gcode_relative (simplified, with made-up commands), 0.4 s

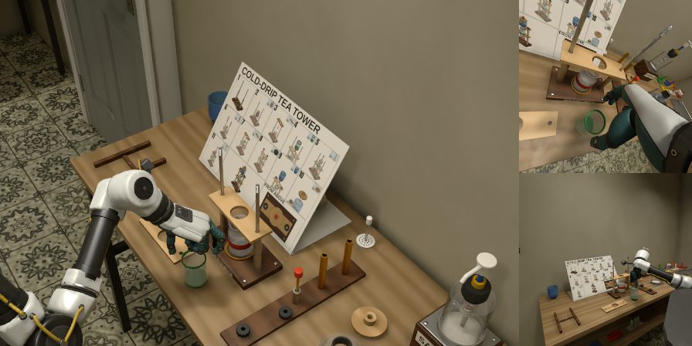R 395 -426 117, 0 0 -100, 56 -83 0, 78, tips 15 1 124, 24 93 126, 7 93 125, -10 40 66, -22 39 60. Base. Camera -324 -979 1148, 65 36 -67, 48 -88 0

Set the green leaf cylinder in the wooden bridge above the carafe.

G91 G1 X-1.1 Y1.4 Z-10.1 A0.0 B0.0 C0.0 S73.0
M100 (thumb) 0.0 4.1 0.0
M100 (index) 0.0 -4.2 0.0
M100 (middle) 0.0 -5.2 0.0
